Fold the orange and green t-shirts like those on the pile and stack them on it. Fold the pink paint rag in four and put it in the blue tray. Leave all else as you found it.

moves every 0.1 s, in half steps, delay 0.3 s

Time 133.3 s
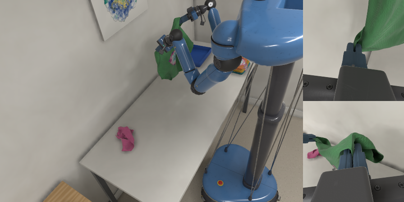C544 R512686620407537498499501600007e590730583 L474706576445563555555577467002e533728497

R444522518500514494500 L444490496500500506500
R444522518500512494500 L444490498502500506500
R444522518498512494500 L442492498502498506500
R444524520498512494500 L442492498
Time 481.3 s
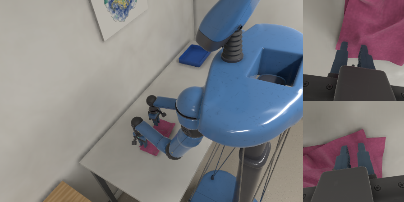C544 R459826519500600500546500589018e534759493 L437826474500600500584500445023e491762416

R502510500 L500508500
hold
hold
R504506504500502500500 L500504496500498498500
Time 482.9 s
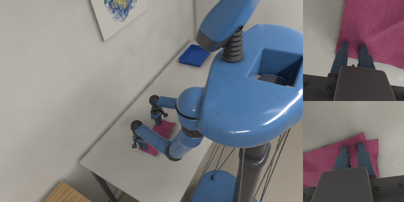C544 R463829524499600499555501584018e537760494 L435829471500600501587501450023e491763414

hold
hold
hold
R504488500 L500488496
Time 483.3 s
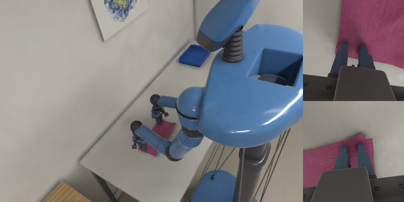C544 R464829525499600500557501582018e538761495 L435829470500600501587501452023e491763414

R504472500 L501470492
R502468500 L494460479502502502500
R506472498 L490462467
L494478475502502502500
R502494500 L499492492
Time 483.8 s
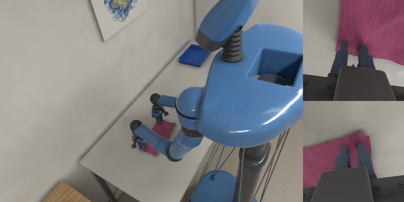C544 R465826525500600499557500582018e538761494 L435825469500600500587500451023e492764412

hold
hold
hold
R500500498500498502500
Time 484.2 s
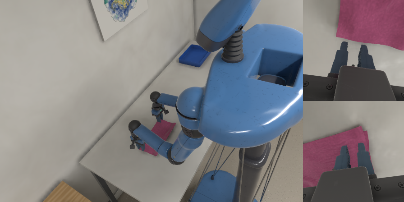C544 R465823525500600500557500582018e539761494 L433821465498600502587502450023e493765410

R502496498500498502538 L495490484500500502500
R508490499498498500500 L485474455502502506500
R510486497498496500500 L481464434505504508500
R510484497498496502500 L479460430505506508500
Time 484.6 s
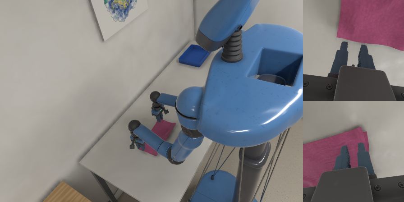C544 R465823525499600499556501583018e539762494 L433821465498600502587502450023e494765409

R510484497498496502500 L479460430505506508500
R510484497498496502500 L479462430503504508500
R508490497 L477464432503504508500
R508498497498498500500 L473468430503502508500
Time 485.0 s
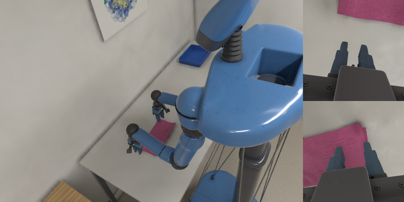C544 R467820524499600498554503584053e542763493 L429813451492600505585509448023e498768401

R508502497498496502500 L471474428504500506500
R508502497498496502500 L471474428506500506500
R508502499 L471474430505500508500
R508502499498498502500 L471474428503500508500
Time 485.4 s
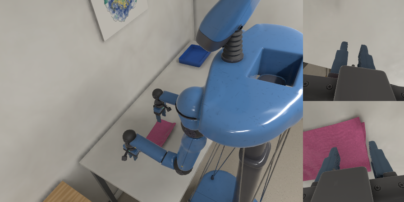C544 R469818524498600496552504585056e544764493 L423805435486599509583517446023e501769395

R508504499 L478478444502500506500
R504502498498498500500 L490490475
L498498496
hold
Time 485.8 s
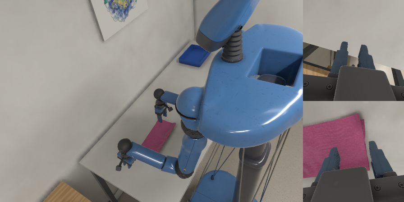C544 R471819523496600495550506586056e546764492 L417799419481597513582523447023e501769392

hold
R502518498502500500500
R504534494
R504538494502500498500
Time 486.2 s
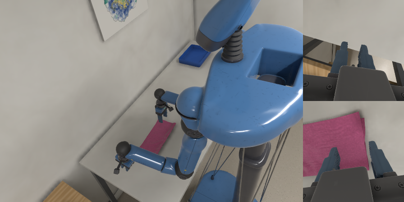C544 R471819523497600494550507586056e546764493 L416799418480597513581524447023e501769392

R502532496
R500524498
R500516500
R500512500
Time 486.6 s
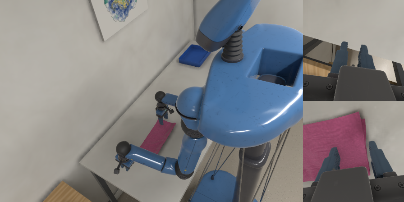C544 R472826522498600495550505587056e546765492 L416799418480597513581524447023e501769392

R500512500
hold
hold
hold
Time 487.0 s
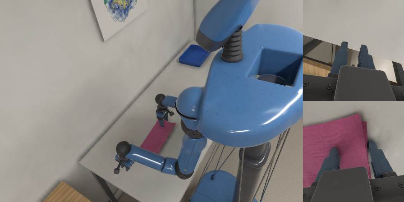C544 R472829522498600496550505587056e546764492 L416799418480597513581523447023e501769392

R496506494498500502470
R493506487496500502500
R489506481494500504500
R490506479492500505500
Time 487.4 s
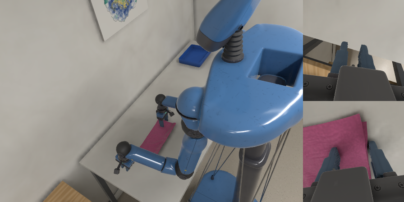C544 R472830522498600496550504587057e546765492 L416799418480597513581524447023e501769392

hold
R495506490
R497506492
hold
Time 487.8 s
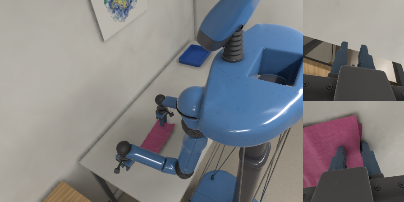C544 R471830520496600494550507586027e546764492 L417799418480597513581524447023e501769392

hold
R498506494498500502527
R497502492
R495498488
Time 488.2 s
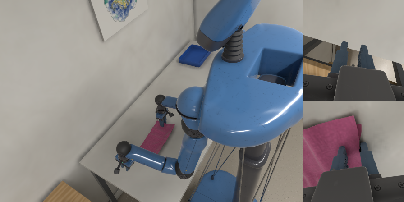C544 R470829519496600493550508586027e546764492 L417799418480597513581524447023e501769392

R493498487
R495498492502500498500
R498498496502500498500
hold
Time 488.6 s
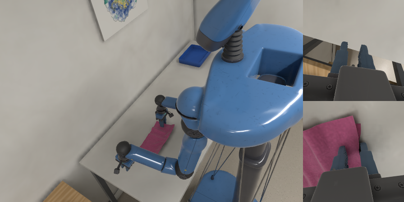C544 R470829518496600493550508586030e545765491 L416799418480597513581523447023e501769392

hold
hold
hold
R500502500504500498500
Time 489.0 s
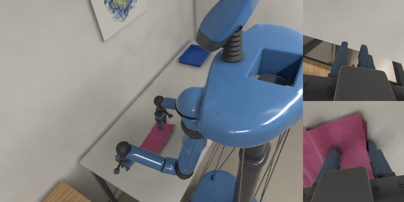C544 R469829517497600494550507586054e545764491 L416799418480597513581523447023e501769392

R500506500506500496500
R500506500506500496500
R500508500
hold
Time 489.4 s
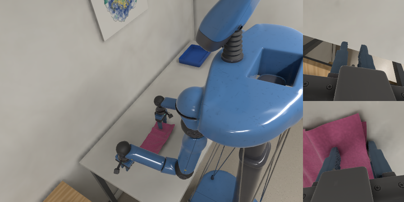C544 R469829517498600496550505587055e545764490 L416799418480597513581524447023e501769392

hold
hold
R496508496500500500490
R493508489500500500490
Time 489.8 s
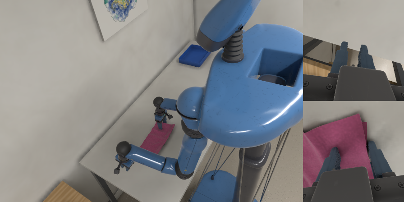C544 R469830517498600498550503587054e544764490 L416799418480597513581524447023e501769392

R491508483498500502490
R491508483
R495508490498500500490
R499508492496500500490
R500508494498500502490
